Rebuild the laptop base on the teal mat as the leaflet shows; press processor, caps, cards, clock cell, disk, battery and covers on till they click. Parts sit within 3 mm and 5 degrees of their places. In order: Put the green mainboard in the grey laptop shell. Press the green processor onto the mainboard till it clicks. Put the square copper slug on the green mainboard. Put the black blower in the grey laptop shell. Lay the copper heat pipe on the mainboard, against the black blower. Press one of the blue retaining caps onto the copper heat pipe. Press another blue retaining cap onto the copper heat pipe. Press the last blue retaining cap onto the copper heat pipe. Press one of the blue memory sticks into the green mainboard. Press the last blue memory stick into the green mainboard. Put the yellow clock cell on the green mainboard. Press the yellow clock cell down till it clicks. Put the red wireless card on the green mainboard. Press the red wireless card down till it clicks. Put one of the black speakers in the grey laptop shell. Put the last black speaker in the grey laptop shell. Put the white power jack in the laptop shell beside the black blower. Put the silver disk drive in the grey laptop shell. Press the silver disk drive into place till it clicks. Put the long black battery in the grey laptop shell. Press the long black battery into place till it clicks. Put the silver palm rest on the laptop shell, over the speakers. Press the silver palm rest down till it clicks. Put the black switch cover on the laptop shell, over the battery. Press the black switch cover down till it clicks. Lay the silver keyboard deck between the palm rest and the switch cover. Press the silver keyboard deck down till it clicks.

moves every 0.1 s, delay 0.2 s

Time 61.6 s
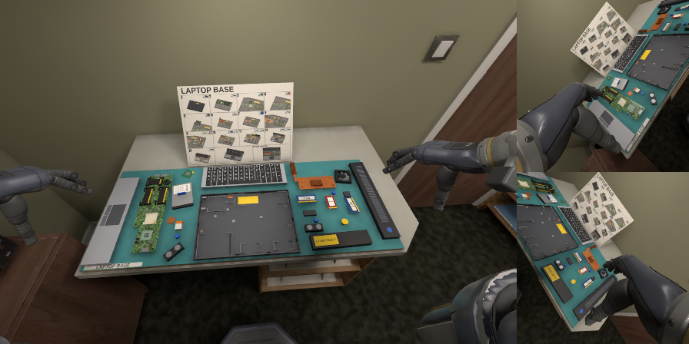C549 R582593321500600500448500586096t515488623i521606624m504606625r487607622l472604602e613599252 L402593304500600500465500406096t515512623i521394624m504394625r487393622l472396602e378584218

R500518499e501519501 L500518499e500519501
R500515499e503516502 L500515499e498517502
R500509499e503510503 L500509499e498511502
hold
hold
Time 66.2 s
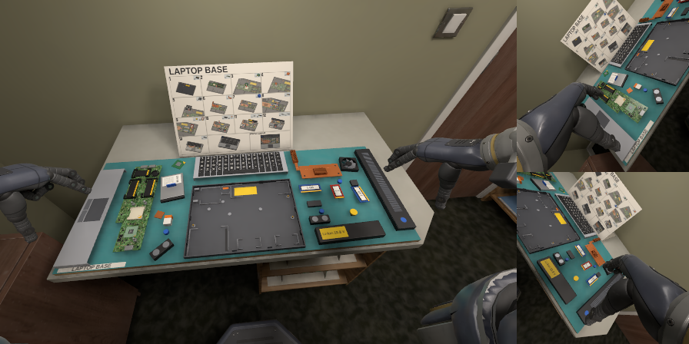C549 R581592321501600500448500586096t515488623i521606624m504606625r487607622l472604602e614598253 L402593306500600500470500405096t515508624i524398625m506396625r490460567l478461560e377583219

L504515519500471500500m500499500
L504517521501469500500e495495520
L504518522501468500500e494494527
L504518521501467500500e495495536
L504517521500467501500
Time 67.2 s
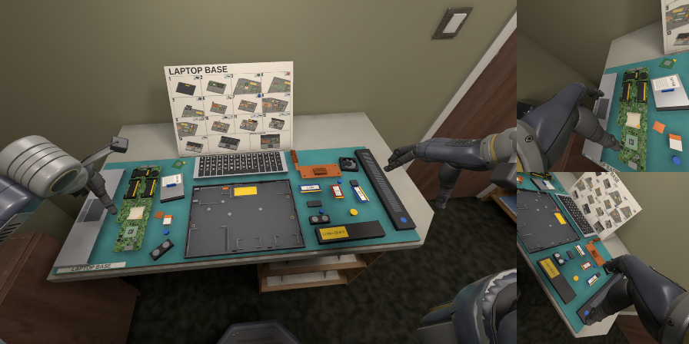C550 R581592321501600500448500586096t515488623i521606624m504606625r487607622l472604602e614598252 L406612328501600500576500435096t515509624i524398626m506396625r490459566l478461559e377582254

L504518521500467501500e514479548
L504517521500468500500e517477545
L504518520500469500500e520481541
L503518518500472500500e521487535
L502517511501481500500e515492522
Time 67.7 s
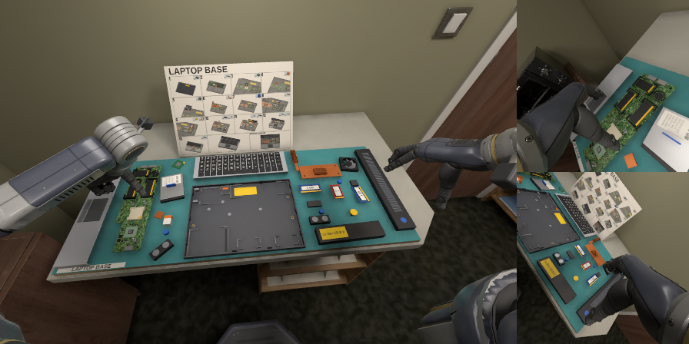C550 R581592321501600500448500586096t515488623i521606624m504606625r487607622l472604602e614598252 L408622340500600499600500490096t515509624i524398626m506396625r490459566l478461559e385573279

L501515505501491500500e508494511
L499509501e503495505
L499503499e501498502
L500500498500500500500e500500500
hold
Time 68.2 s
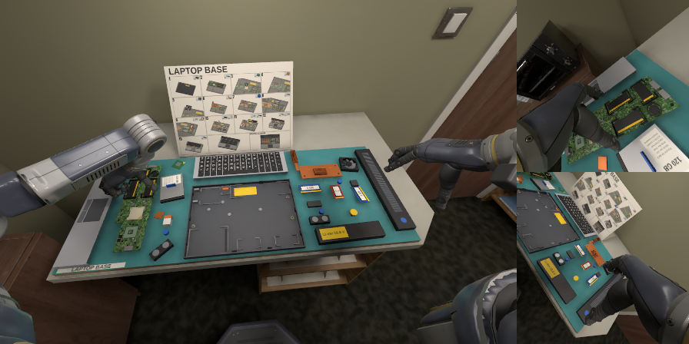C550 R581592320500600500448500586096t515488623i521606624m504606625r487607622l472604602e614598252 L409628344500600500600500509096t515509624i524398626m506396625r490459566l478461559e389570285

L500500499
L499501497
L498503493e497494498
L498506490e495490496
L497508488e495489496
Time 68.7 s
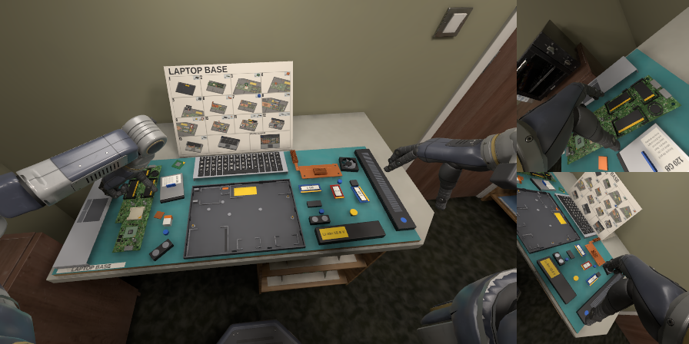C550 R581592320500600500448500586096t515488623i521606624m504606625r487607622l472604602e614598252 L409629342500600500600500509096t515509624i524398626m506396625r490459566l478461559e388569284

L499511492e498491499
L501513497e502497503
L501510505
L500506510500500499500
L500502510
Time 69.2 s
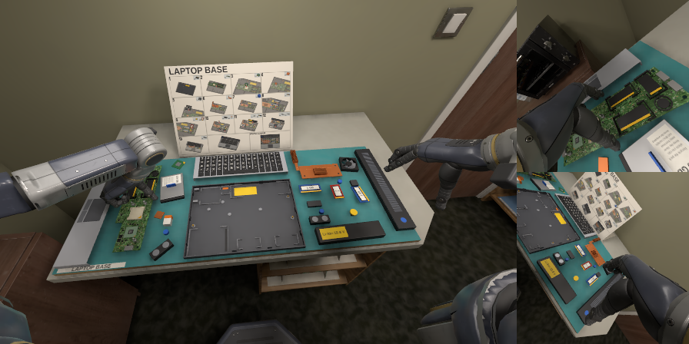C550 R581592321500600500448500586096t515488623i521606624m504606625r487607622l472604602e614598252 L408635341500600500600500509096t515509624i524398626m506396625r490459566l478461559e388566285

L499501506
hold
L500500500
hold
hold
hold
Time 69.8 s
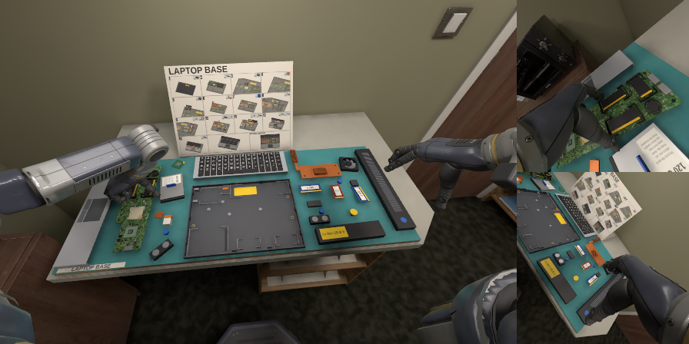C550 R581592320500600500448500586096t515488623i521606624m504606625r487607622l472604602e614598252 L408636344501600500600499509096t514510624i524398626m506396625r490459566l478461559e390567286

hold
L499500499
hold
Lt502499501
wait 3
Lt500492501i500505500m500507500
Lt500486501i500510500m500512500
Lm500512500
Lt500495501i500496499m500499500
Lt500485503i500500501m500503500r500500499l501500499
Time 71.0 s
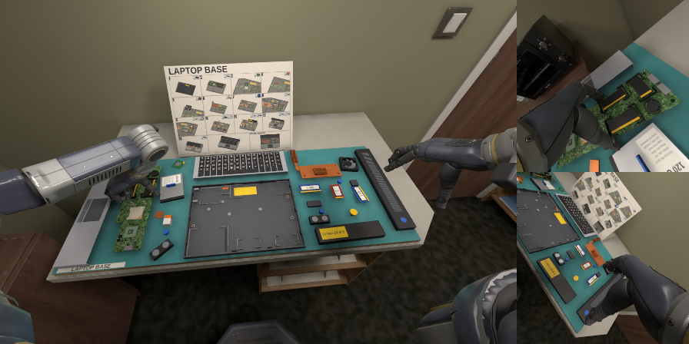C550 R581592321500600500448500586096t515488623i521606624m504606625r487607622l472604602e614598252 L408636344501600500600499509084t515504624i524405627m506405625r490459566l478461559e389567286

Lt501468502i499509503m500511500r500500497l501500497
Lt502457499i499517503m500518499
L498501499t502460498i499516502r500500497
Lt502460496i499518502m500519498r500500497l501499498
Ll501499498
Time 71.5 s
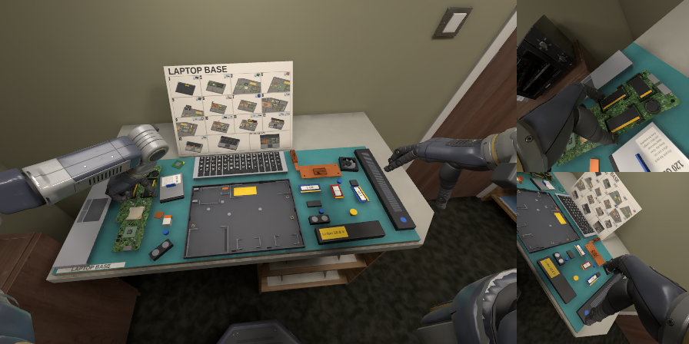C550 R581592321500600500448500586096t515488623i521606624m504606625r487607622l472604602e614598252 L408635344501600500600499509080t515500626i524404627m506406626r490460563l479461557e389567286

Lr500500497l500499498
Ll500500498
Lr500499497l500500498
L498499499
L498495499r500499498l500499498
L499486499
L501474499500501500500i498520502m500514499r500499498
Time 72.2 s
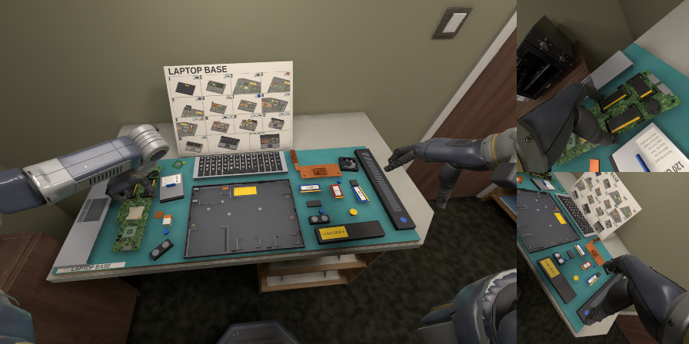C550 R581592321500600500448500586096t515488623i521606624m504606625r487607622l472604602e614598252 L408635344500600500600500509077t515498625i524403627m506409625r490459558l479460553e389566286

L508469498500504500500e500477502
L521475496500511500500e504470505
L530484495500516500500e506477506
L532492494500517500500
L533497495500517500500
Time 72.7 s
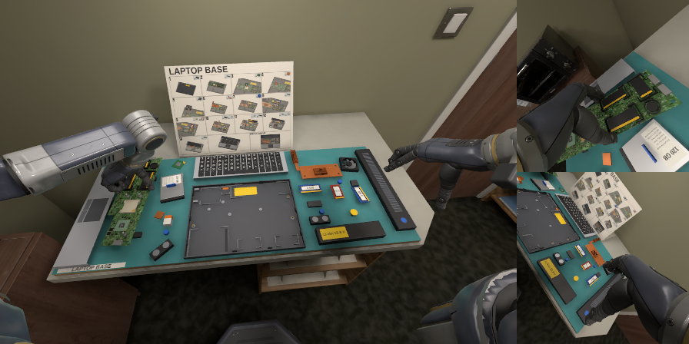C550 R582592320501600500448500586096t515488623i521606624m504606625r487607622l472604602e614598252 L414623343500600500600500498077t514498625i524403627m506409625r490458556l478459551e390555287

L533499496500518500500
L533500495500518499500e509498509
L533499494500518499500e508498508
L532499494500517500500e511498510
L532500494500517500500e512499510
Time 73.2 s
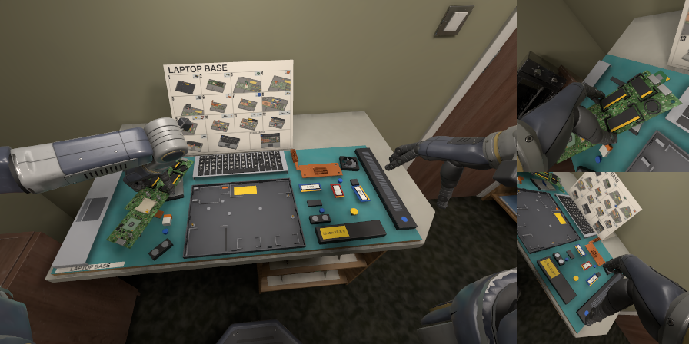C550 R582592320501600500448500586096t515488623i521606624m504606625r487607622l472604602e614598252 L433623341500600500594500465077t514498625i525403627m506409625r490458556l478459551e394555291

L533499495500518499500e511498509
L533499495500518499500e511498509
L532499495500517500500
L532499494500517500500
L533499494500518499500
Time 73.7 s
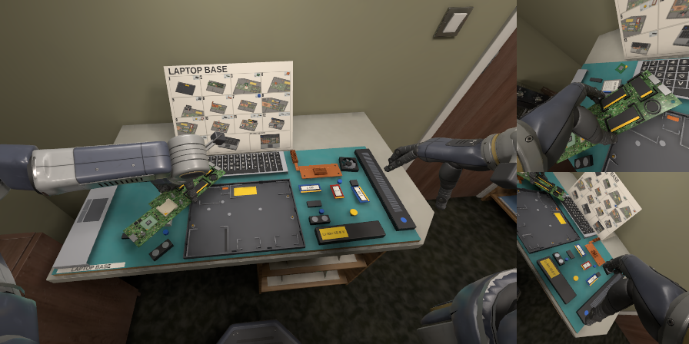C550 R581592320500600500448500586096t515488623i521606624m504606625r487607622l472604602e614598252 L451623338500600500577499436077t514498625i525403627m506409625r490458556l478459551e400554296

L533499494500518499500e514499509
L532499495500517500500t503463497i497521502m501515499r499499500l500499500e514497509
L532499495500517500500e515501509
L532499494500518499500e512509507
L532499494501518499500e512506507
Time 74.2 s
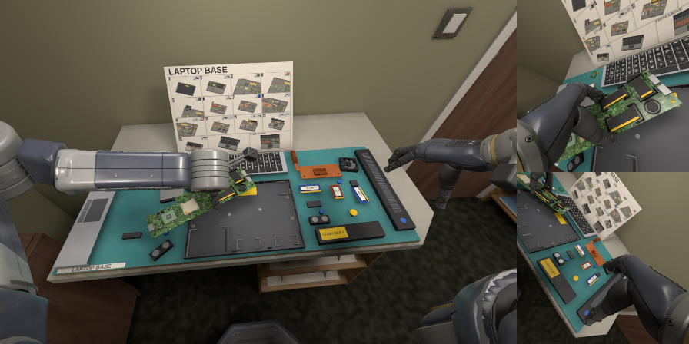C550 R581591320500600500448500586096t515488623i521606624m504606625r487607622l472604602e614597252 L469622336500600499552499414077t515498626i524403627m506409625r490458556l478459551e408553302

L532500494500518499500e514502507
L532500495500517500500e517499508
L529502496500516500500
L524508496500513499500
L517513496500509499500
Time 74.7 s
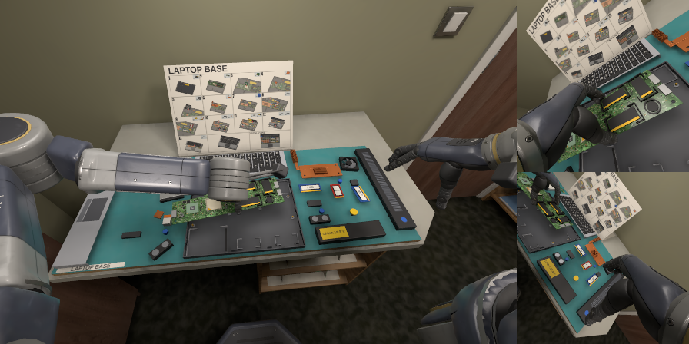C550 R581592320500600500448500586096t515488623i521606624m504606625r487607622l472604602e614598252 L487623334500600499520499402077t515498626i524403627m506409626r490457556l478458551e416555306

L507513497
L501509498501501500500
L499503499
hold
L499499499
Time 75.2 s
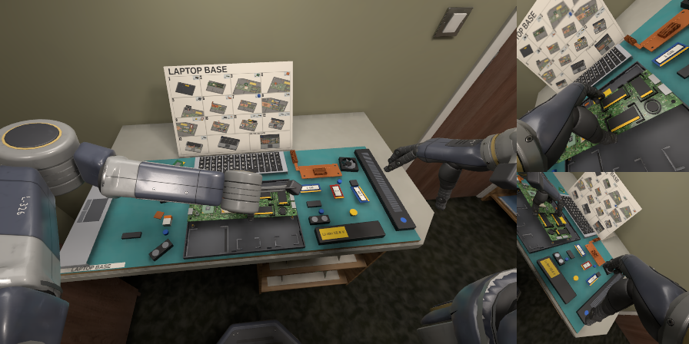C550 R581592320500600500448500586096t515488623i521606624m504606625r487607622l472604602e614598252 L493629333500600499509499400077t515498626i524403627m506409626r490457556l478458551e419559307

hold
hold
hold
L498499499
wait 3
L499501499t504463497i496521502
L499504498
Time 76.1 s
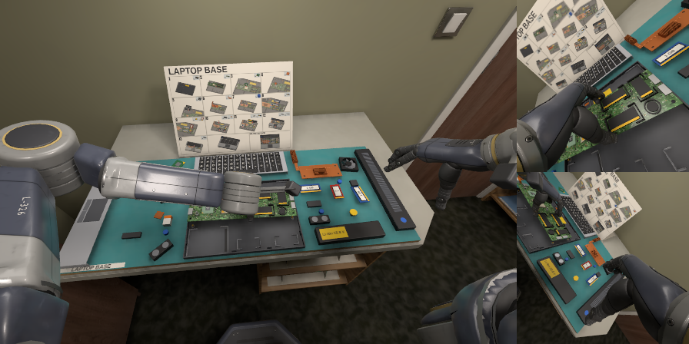C550 R581592320500600500448500586096t515488623i521606624m504606625r487607622l472604602e614598252 L493629333500600500509499400077t515498626i524403627m506409626r490457556l478458551e418559307

L499508498501499500500
L500510498502498500500e506504502
L500510498
L499510498501499500500
L499507499t501463497m501514499
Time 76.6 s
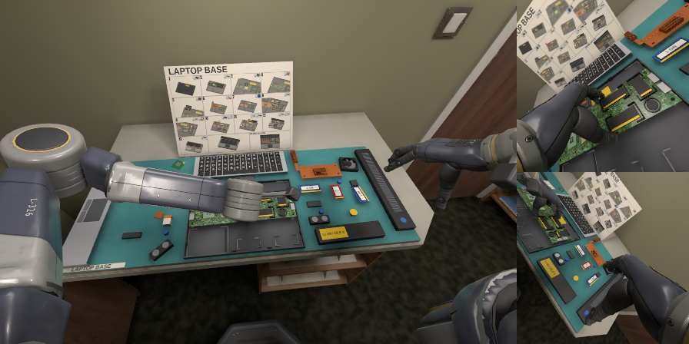C550 R581592320500600500448500586096t515488623i521606624m504606625r487607622l472604602e614598252 L493634332500600501511501401077t516498626i523403627m506409626r490457556l478458551e420562307

L499504499
L499501499
hold
hold
Lt500481500i499511501m501507499
Lt500501500i500501500m500501500
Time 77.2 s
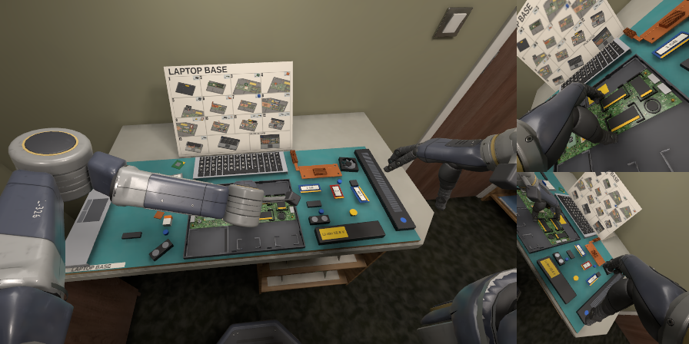C550 R581592320500600500448500586096t515488623i521606624m504606625r487607622l472604602e614598252 L493636332500600501512501401077t515498626i523403627m506409626r490457556l478458551e420563307

Lt500502500i500499500m500498500
Lt500502500i500498500m500497500
hold
Lm500498500
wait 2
L500497499m500498500
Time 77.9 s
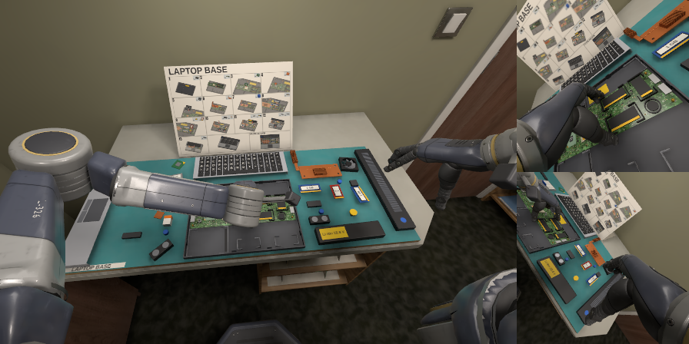C550 R581592321500600500448500586096t515488623i521606624m504606625r487607622l472604602e614598252 L493636332500600502512502401082t515501625i524400626m505407626r490457556l478458551e420563307

L499494499
L499487499
L499480499499500500500i500501500m501498500e498487500
L499478499t500503500m501494500r500502504l500500503
R499499499 L499482499499500500500t500504499r500501503l501502505
L499488499t500504499i500499499r500502507l501503504
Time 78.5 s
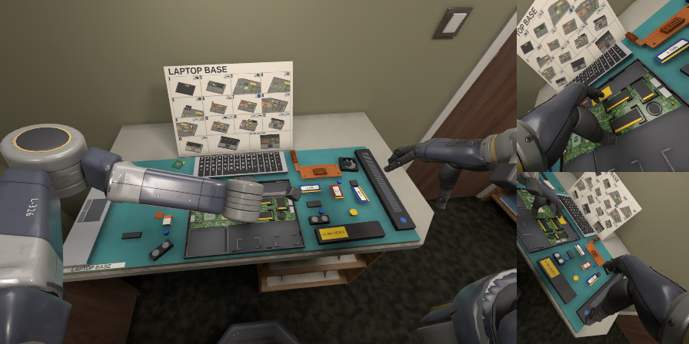C550 R581592320500600500448500586096t515488623i521606624m504606625r487607622l472604602e614598252 L493629332500600501512501401083t515501626i523401626m506405626r490457556l478458551e419558307

Lt500503499l501502504
Lr500501505l500501504
Li500499500r500500502l500500503
Lt500501500r500500502
Li500499500m500501499
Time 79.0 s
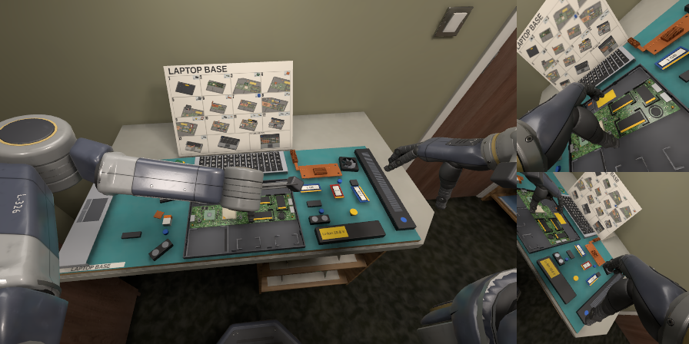C550 R581592321500600500448500586096t515488623i521606624m504606625r487607622l472604602e614598252 L493625332500600500512500401090t515506625i524401625m506400626r490460564l478461558e419557307

Lt500502500i498498500m499516497
Lt500503499i495496499m499542483
Lt500505499i493496499m500552461
Lt500504499i494497499m501537455
Lm501516466
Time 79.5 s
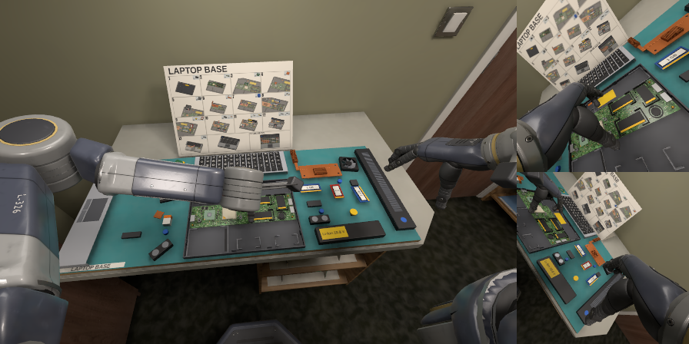C550 R581592321500600500448500586096t515488623i521606624m504606625r487607622l472604602e614598252 L493625332500600500512500401076t515510624i519396625m505441609r490460566l478461559e419557307

hold
Lm500501495
hold
Lt500497501i499508502
L495499503500501500500t500489501i499517499
L488499507500502500500t500489501i500517497
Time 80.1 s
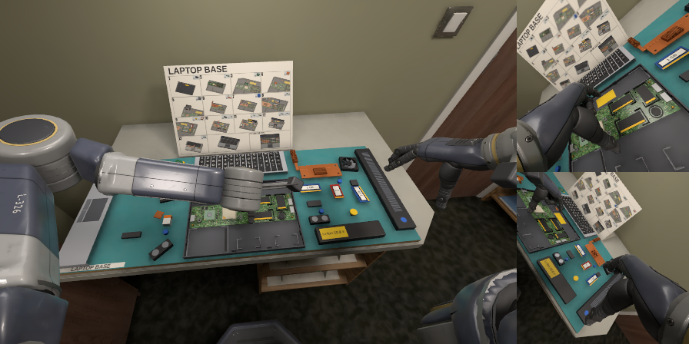C550 R581592321500600500448500586096t515488623i521606624m504606625r487607622l472604602e614598252 L493625332500600500512500401072t515512623i516395624m506456574r490460566l478461559e419557307

L477499515500505500500t500488500i500512492e476493489
L468499522500508500500t500491496i501512484
L460499528500509499500t500489490i501511486
L457499530500509499500t500487483i501509491
L456499531500510500500t500490486i500502498e468493475
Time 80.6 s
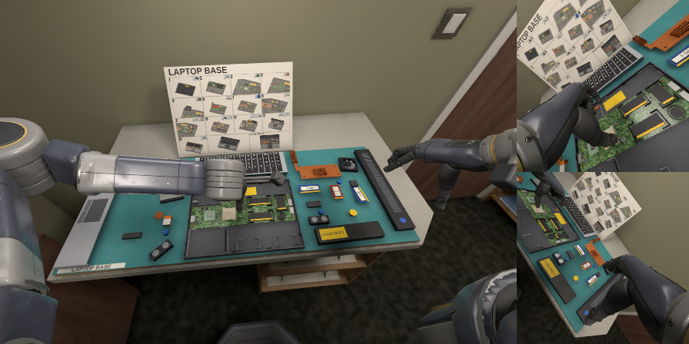C550 R581593321500600500448500585096t515488623i521606624m504606625r487607622l472604602e613599252 L482626341500600500503500400042t515495623i516421613m506456574r490460566l478461559e404556299

L456499531500510500500t500493495i500502499e474493477
L456498531501510500500t500494502i501509498m500500498r500500499l501500499e477496478
L457498530501510500500t501497498i500501500m500501500r500500501l501500500e481498481
L456499530500510500500t501500497m500500501e487502486
L456499531500511500500m500500501r500500501l500500501e490506489
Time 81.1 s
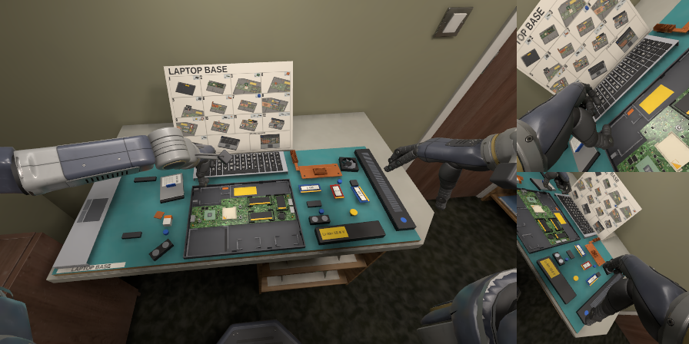C550 R581592321500600500448500586096t515488623i521606624m504606625r487607622l472604602e614598252 L458625358500600500484500401023t516481610i517430606m506456573r490460565l479461559e390552287

L456499532501511500500t500500499i500499500e494513494
L458500531501510500500i500499500
L465511525500509500500
L474522517500507500500
L486523509
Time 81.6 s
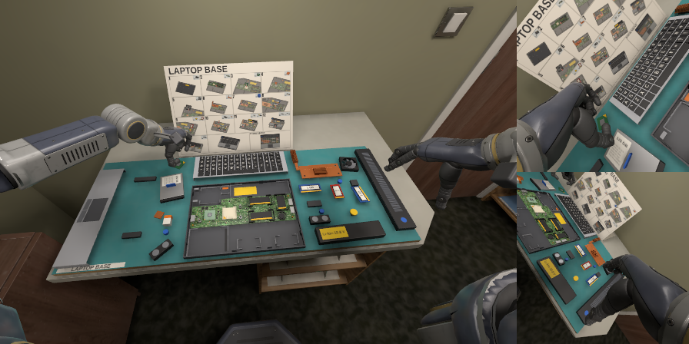C550 R581592321500600500448500586096t515488623i521606624m504606625r487607622l472604602e614598252 L435625376500600500466500406024t517481607i517426607m506457574r490460566l479461560e388561284

L495517502
L499509499
hold
hold
hold
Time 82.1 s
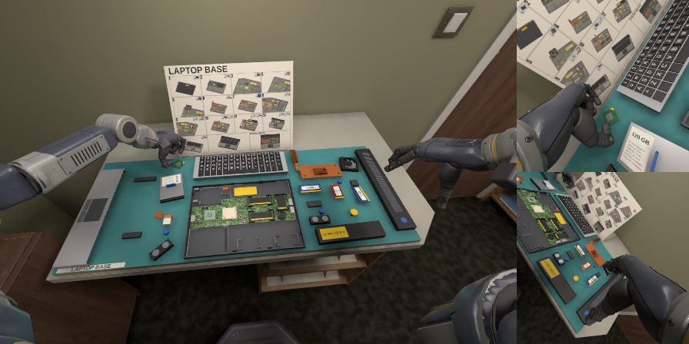C550 R581592320500600500448500586096t515488623i521606624m504606625r487607622l472604602e614598252 L429634379500600499462500407024t517480607i516426607m506457574r490460566l479461560e389567285

hold
hold
L501499499
hold
L501499499
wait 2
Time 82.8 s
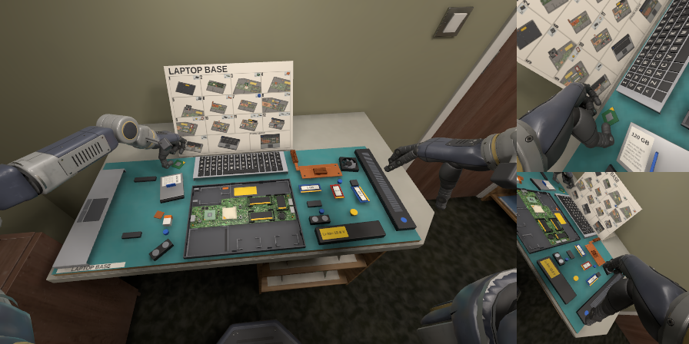C550 R581592320500600500448500586096t515488623i521606624m504606625r487607622l472604602e614598252 L430634379500600500462500407024t517480607i516426607m506457574r490460566l479461560e389567285

L500504498e501500501
L499508498e501503500
L499513499501501500500e502507501
L499516499
L500513499
L500508499
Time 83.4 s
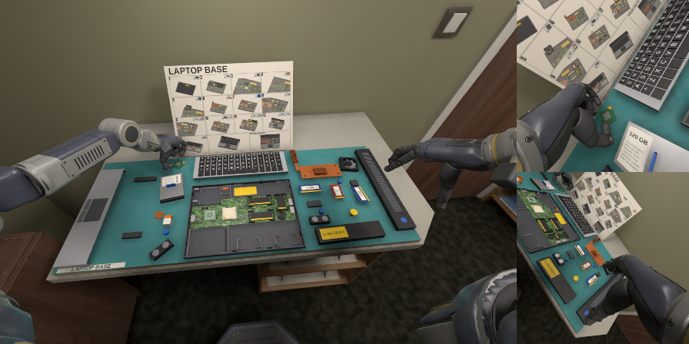C550 R581592320500600500448500586096t515488623i521606624m504606625r487607622l472604602e614598252 L430639379500600500461500408024t517480607i516426607m506457574r490460566l479461560e390570285

hold
hold
hold
Lt500497500i500504501
Lt501491500
Lt501494500i501505500
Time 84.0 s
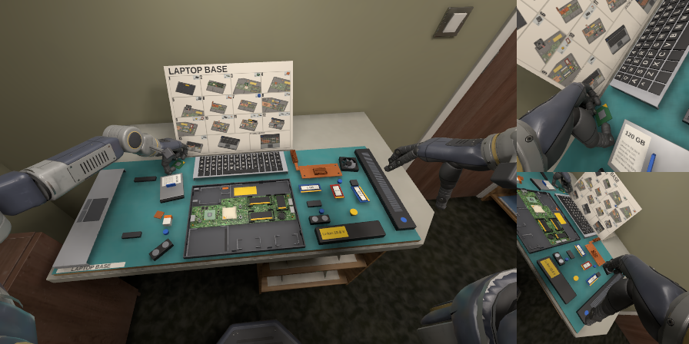C550 R581592321500600500448500586096t515488623i521606624m504606625r487607622l472604602e614598252 L430642379500600500461500408024t516480606i517426607m506457574r490460566l479461560e390571286

Li501505500
Lt500502500i500501500
Lt499502499i500502499m500500499r500500499l500500499
Lt499498498i500504498m500500497r500500497l500500497
Lt500495498i501507498l501500497
